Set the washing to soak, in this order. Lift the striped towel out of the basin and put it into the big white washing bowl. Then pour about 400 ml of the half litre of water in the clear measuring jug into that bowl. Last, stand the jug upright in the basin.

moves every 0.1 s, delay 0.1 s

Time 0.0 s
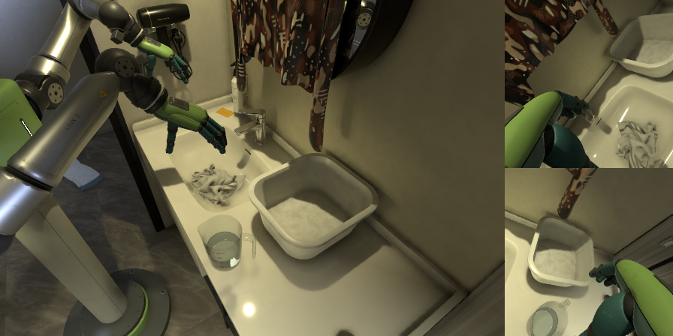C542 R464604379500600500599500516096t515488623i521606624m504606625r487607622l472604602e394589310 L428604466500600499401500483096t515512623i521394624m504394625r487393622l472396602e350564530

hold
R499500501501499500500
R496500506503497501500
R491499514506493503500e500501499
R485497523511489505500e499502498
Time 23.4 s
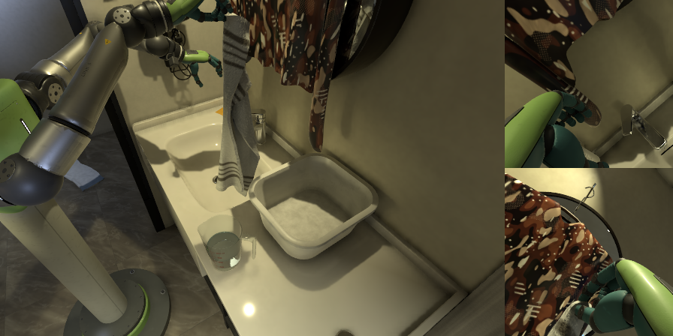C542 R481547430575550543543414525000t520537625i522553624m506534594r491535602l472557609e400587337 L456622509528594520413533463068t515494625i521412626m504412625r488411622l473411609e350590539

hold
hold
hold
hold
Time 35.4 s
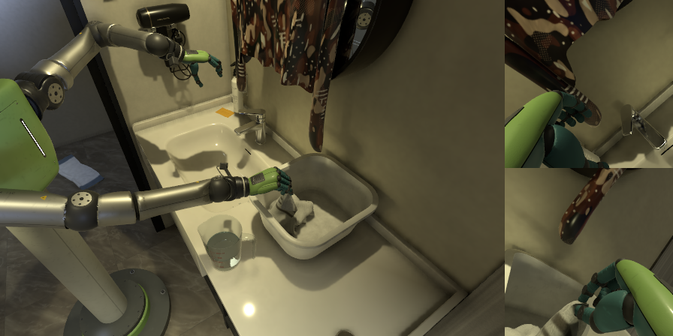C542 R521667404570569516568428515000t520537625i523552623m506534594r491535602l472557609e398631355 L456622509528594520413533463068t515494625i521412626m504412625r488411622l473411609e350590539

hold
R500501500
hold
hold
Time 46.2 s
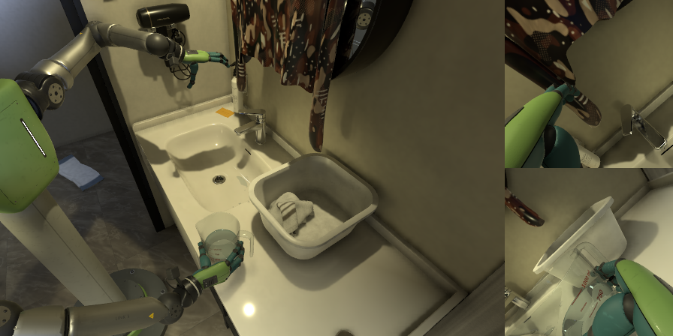C542 R470688369505517598600500495096t513486622i520608623m503606625r486604622l472599605e379637293 L456622509528594520413533463096t515536606i521370607m504370609r487369604l469375583e350590539

R500461499502505500500
R500455498502506500500
R501449497502507499500t505547504r501493501
R503447497502508499500
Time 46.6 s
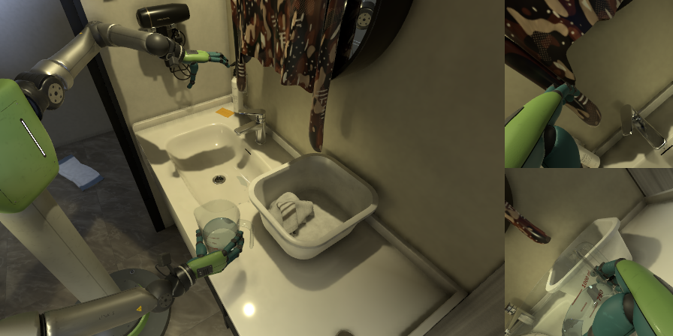C542 R471666368515515598599500485096t513486622i520608623m503606625r486604621l472599605e374632284 L456622509528594519413533463096t515536606i521370607m504370609r487369604l469375583e350590539

R505448497502508499500
R509451496502508499500
R514453495501508499500
R517457495500508499500t505547504i500480506r501492502
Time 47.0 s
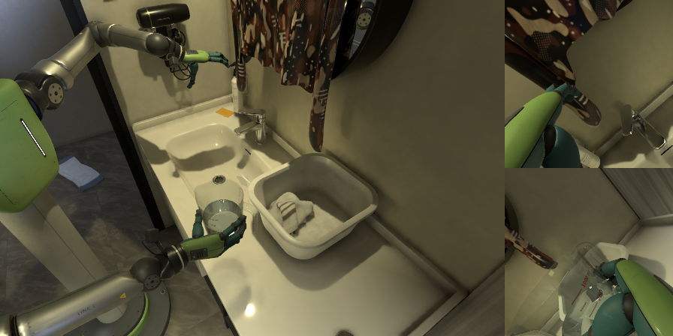C542 R477646366528514595596499472096t513486622i520608623m503606625r486604621l472599605e370633281 L456622509528594519413533463096t515536606i521370607m504370609r487369604l469375583e350590539

R519460495500509499500
R518469496499510498500
R518476496498512497500
R516484498496513496500
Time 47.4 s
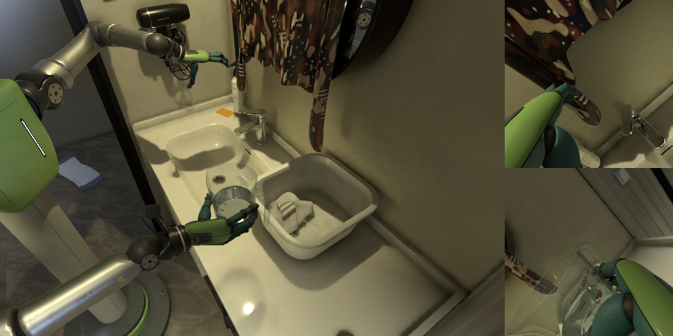C542 R484635364540515590592496460096t514486622i520609623m503606625r486603622l472599605e371642287 L456622509528594520413533463096t515536606i521370607m504370609r487369604l469375583e350590539

R515491500495515495500
R513497501495515495500
R512499502495515495500t503547504i501480506r501493501
R512499502495515495500
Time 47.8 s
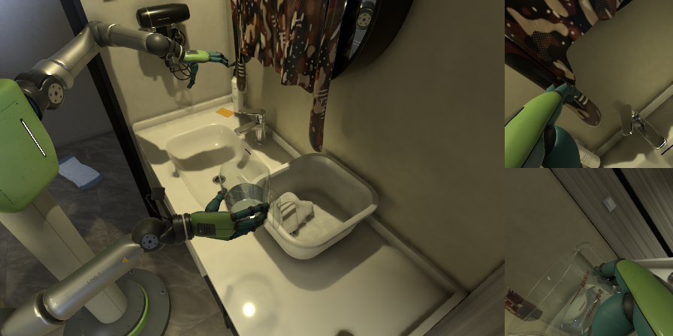C542 R492633364562519576578485440096t514485622i520609623m503605626r486603622l472599605e373656302 L456622509528594520413533463096t515536606i521370607m504370609r487369604l469375583e350590539

R512500504494515495500
R512500504494516495500
R513499504494516494500
R513500505493515494500t504549504i499482505m502486500
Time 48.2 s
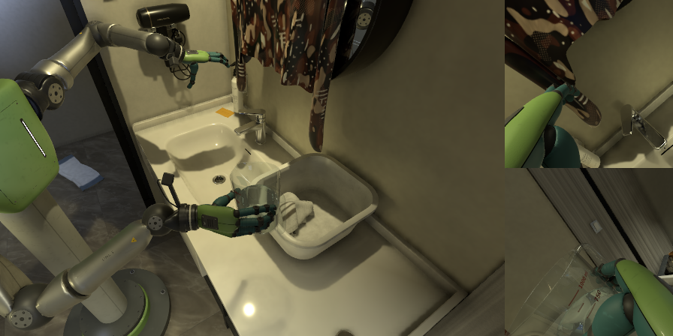C542 R498633364578520560563475427096t513485622i521608623m503604626r486602622l472599605e375665320 L456622509528594520413533463096t515536606i521370607m504370609r487369604l469375583e350590539

R512500506493515495500e508504534
R513500506493515495500e510497526
R514499506493514495500e512492521
R515503506492514495500e513489520
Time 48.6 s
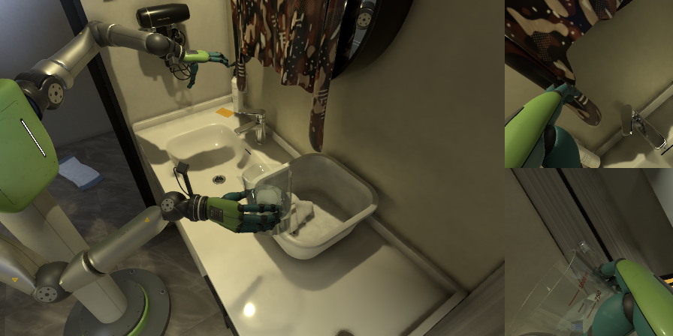C542 R505634364591520536541462417096t514485622i520608623m503604626r486602622l472599605e379664332 L456622509528594520413533463096t515536606i521370607m504370609r487369604l469375583e350590539

R517505504491513495500e514488521
R519509505490512497500e516483519
R521512506489511498500e520475513
R521512504489509498500e522471511
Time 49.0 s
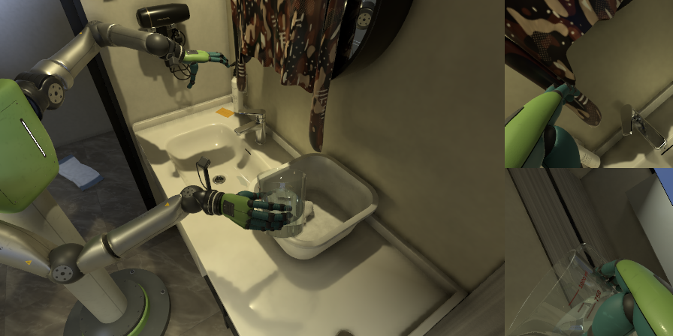C542 R513639366596519519526449418096t514485622i520608623m503604626r486602622l472599605e386657340 L456622509528594520413533463096t515536606i521370607m504370609r487369604l469375583e350590539

R519512502491507498500e519471513
R513508501493505499500t503550504i500484504r502493501e514476513
R508505501495504499500e509483511
R504501500e505490507
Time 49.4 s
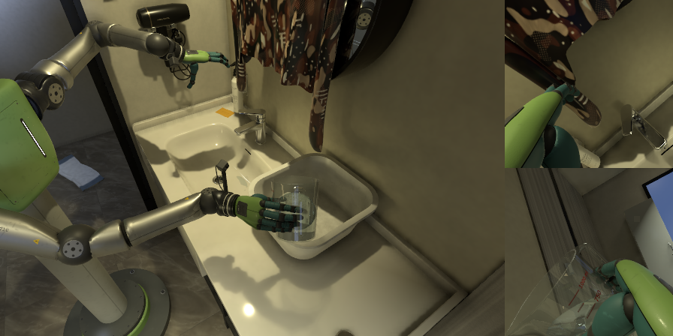C542 R520643366598518508518440422096t514485622i520609623m503604626r487602622l472599605e392646345 L456622509528594520413533463096t515536606i521370607m504370609r487369604l469375583e350590539

R501500500499501500500e502496502
hold
hold
hold
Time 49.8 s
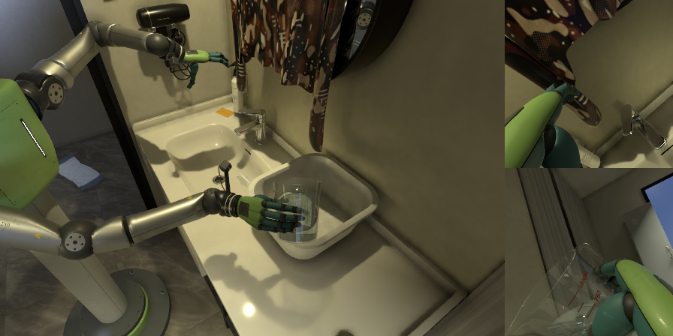C542 R520643365598519507517439422096t514485622i520609623m503604626r487602622l472599605e393645346 L456622509528594520413533463096t515536606i521370607m504370609r487369604l469375583e350590539

hold
hold
Rt503551504i499484505
hold
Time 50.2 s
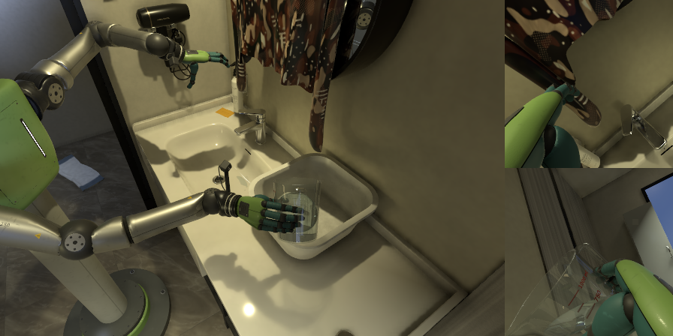C542 R520643365598519507517439422096t514485622i520608623m503604626r487602622l472599605e393645346 L456622509528594520413533463096t515536606i521370607m504370609r487369604l469375583e350590539

hold
R500498501498500500500
R500499501496500500500
R499499501494500499500e502496496
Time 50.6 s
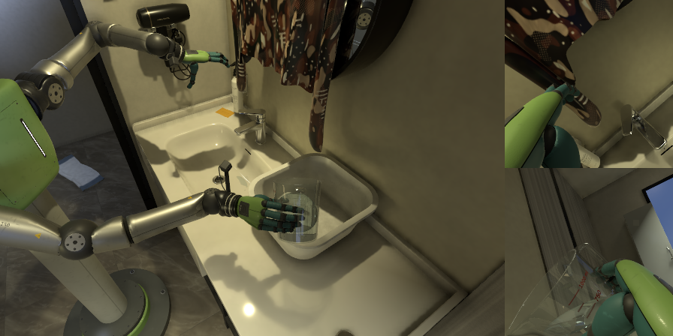C542 R520644366598519506517436425096t514485622i520608623m503604625r487602622l472599605e393645346 L456622509528594520413533463096t515536606i521370607m504370609r487369604l469375583e350590539

R499500500492500499500e502495494
R500501500490500500500e503495494
R500502501489500500500e503495495
R500501501490500499500e502495496
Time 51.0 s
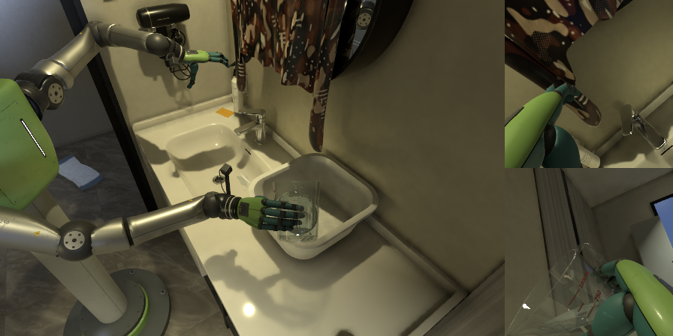C542 R520644366598519503517426435096t515485622i520608623m503604625r487602622l472599605e394643343 L456622509528594520413533463096t515536606i521370607m504370609r487369604l469375583e350590539

R499502501491500499500e502496497
R499502501492500500500e501497498
R500501501493500500500e501497499
R500502502493500499500t501551503i499486504e502497501
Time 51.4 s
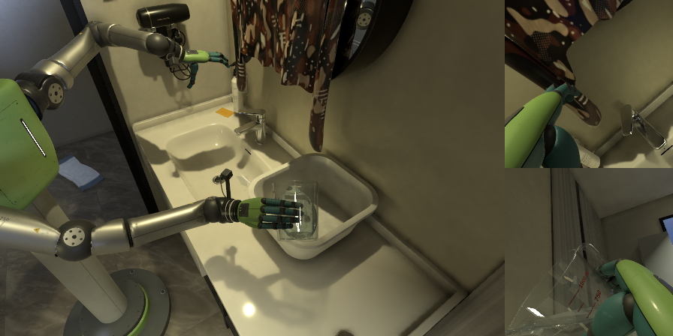C542 R520646366598519501517420443096t515485622i520608623m503604625r487602622l472599605e395641343 L456622509528594520413533463096t515536606i521370607m504370609r487369604l469375583e350590539

R499502502493500499500e501497501
R499503502492500500500e501497500
R500503502492500500500e501497501
R500502502493500500500
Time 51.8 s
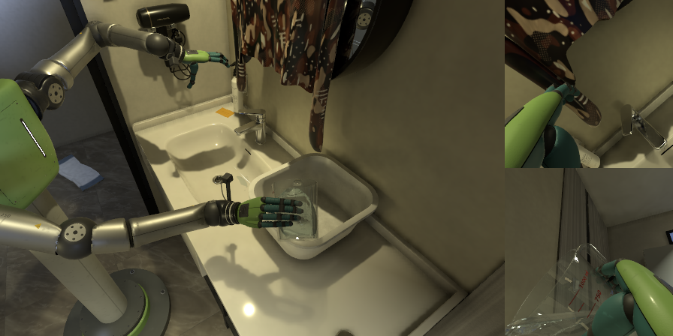C542 R520648367598519499516414452096t514485622i520609623m503604625r487602622l472599605e395640343 L456622509528594520413533463096t515536606i521370607m504370609r487369604l469375583e350590539

R499502503493500499500
R499502502493500499500
R500501502493500500500
R500500503492500500500
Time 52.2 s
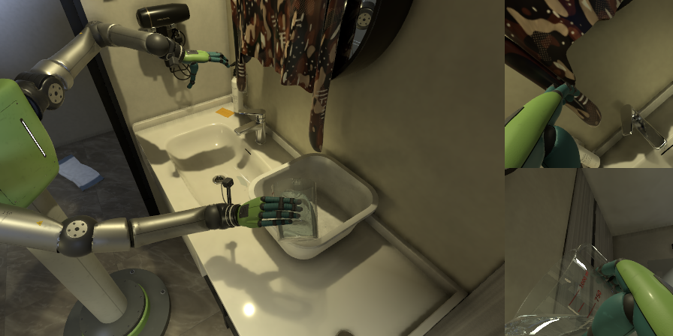C542 R520649368598518497516409462096t515485622i520609623m503604625r487602622l472599605e395640344 L456622509528594520413533463096t515536606i521370607m504370609r487369604l469375583e350590539

R499500504492500500500
R499500504493500500500
R500500503493500499500t500552503i500485504m502486500r501492502
R500500503493500499500
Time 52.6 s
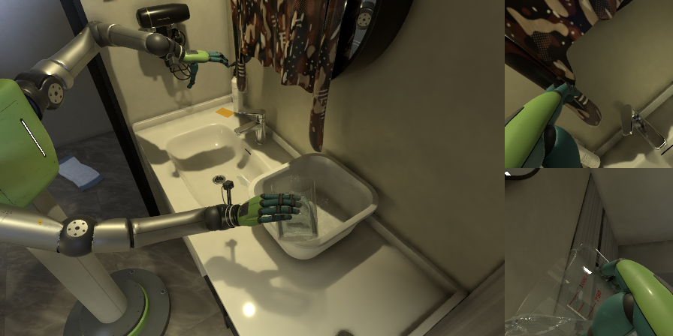C542 R520649369598517495515405474096t514485622i520609623m504604625r487602622l472599605e395640345 L456622509528594520413533463096t515536606i521370607m504370609r487369604l469375583e350590539

R500499503494500500500
R500499502495500500500r501494501
hold
R499500501498500500500
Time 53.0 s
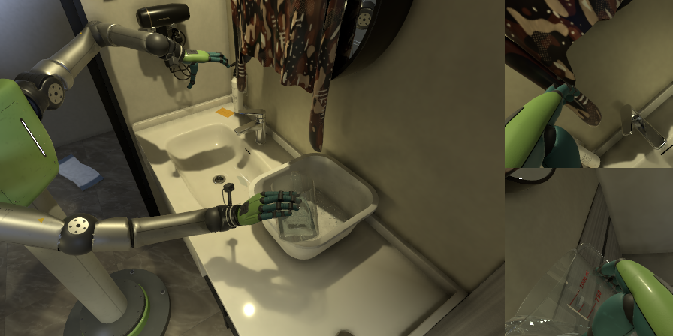C542 R520649370598517494515403480096t514485622i521609623m504604625r487602622l472599605e395640346 L456622509528594520413533463096t515536606i521370607m504370609r487369604l469375583e350590539

hold
hold
hold
hold
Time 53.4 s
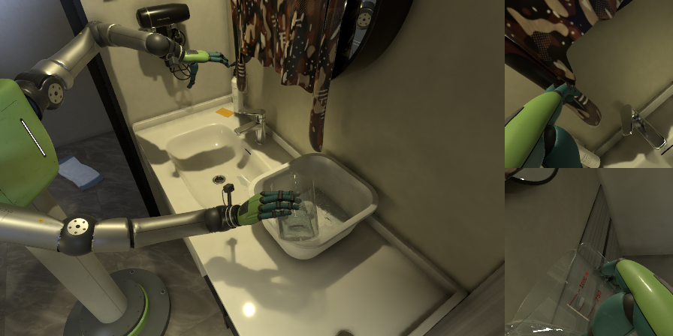C542 R520649370598517494515403480096t514485622i521609623m504604625r487602622l472599605e395640345 L456622509528594520413533463096t515536606i521370607m504370609r487369604l469375583e350590539

hold
hold
hold
hold
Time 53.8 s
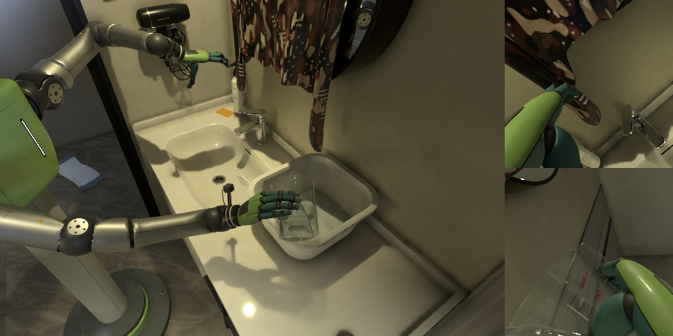C542 R520649370598517494515403480096t514485622i521609623m504604625r487602622l472599605e395640345 L456622509528594520413533463096t515536606i521370607m504370609r487369604l469375583e350590539

hold
hold
hold
hold
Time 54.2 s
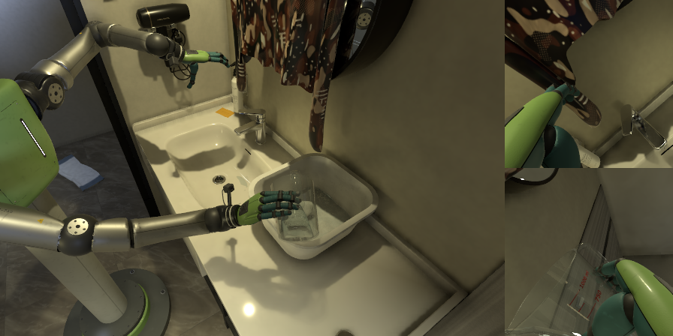C542 R520649370598517494515403480096t514485622i521609623m504605625r487602622l472599605e395640345 L456622509528594520413533463096t515536606i521370607m504370609r487369604l469375583e350590539

hold
Rt501553503r501493501
R500500500501500500500
R500499499503500500500
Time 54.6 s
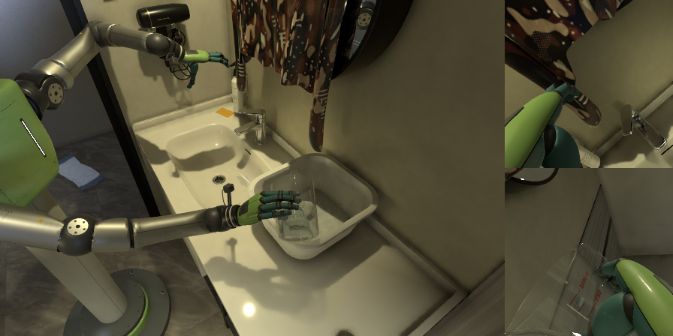C542 R520649370598517494515403480096t514485622i521609623m504605625r487602622l472599605e395640345 L456622509528594520413533463096t515536606i521370607m504370609r487369604l469375583e350590539

R500499497506500500500
R500498495510500500500
R500497495513500500500
R500495494515500500500
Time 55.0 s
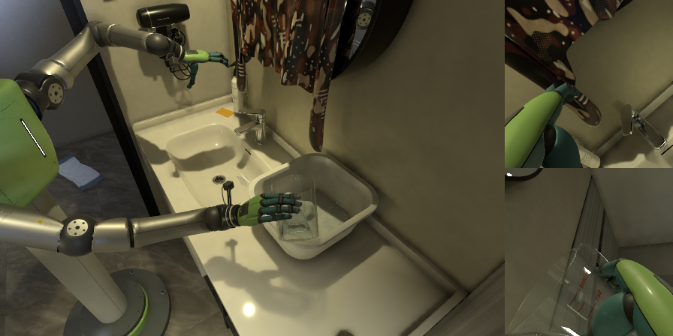C542 R520648368598518497516408464096t514485622i521609623m504605625r487602622l472599605e395640345 L456622509528594520413533463096t515536606i521370607m504370609r487369604l469375583e350590539

R500495494517500500500
R500493494518500500500
R500492496517500500500e502496494
R500492497517500501500e503493494
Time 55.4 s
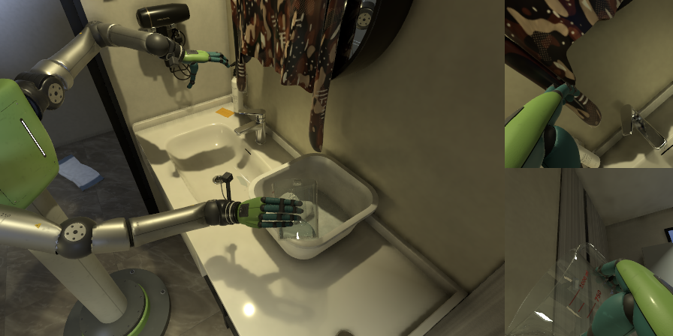C542 R520646366598519501516419443096t514485622i521609623m504605625r487602622l472599605e396640343 L456622509528594520413533463096t515536606i521370607m504370609r487369604l469375583e350590539

R500493498517500501500e502495496
R500494498515500500500e502496497
R500495499512500500500e502495497
R500497500508500500500e502496498
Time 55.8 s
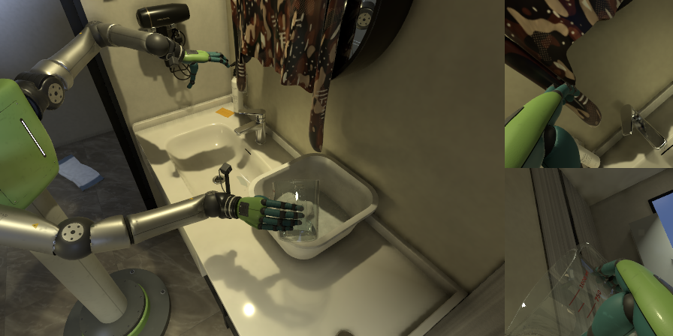C542 R520643366598519506517436425096t514485622i521609623m504605625r487602622l472599605e396637341 L456622509528594520413533463096t515536606i521370607m504370609r487369604l469375583e350590539

R500498499505500500500
R500499499503500500500
hold
hold
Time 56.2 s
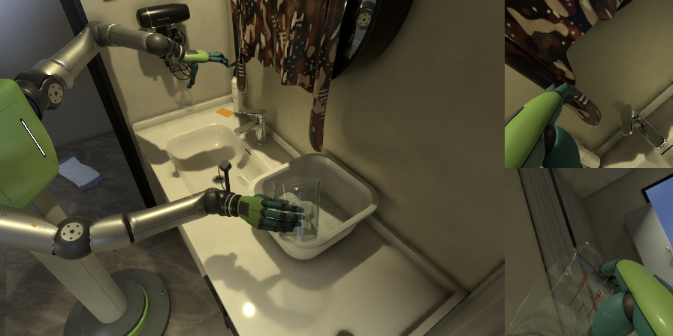C542 R520643365598519507517439422096t514485622i521609623m504605625r487602622l472599605e397637341 L456622509528594520413533463096t515536606i521370607m504370609r487369604l469375583e350590539

hold
hold
hold
hold
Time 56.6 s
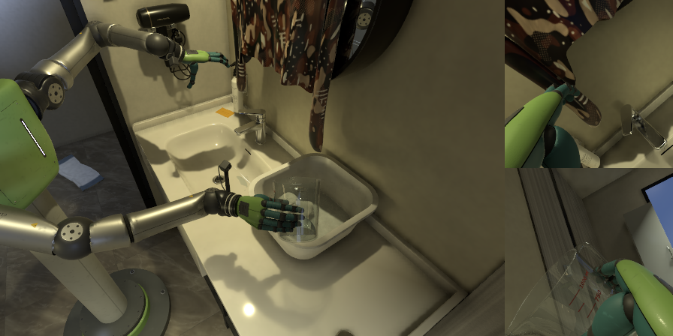C542 R520643365598519507517439423096t514485622i521609623m504605625r487602622l472599605e397637341 L456622509528594520413533463096t515536606i521370607m504370609r487369604l469375583e350590539

hold
hold
Rt502554503
hold
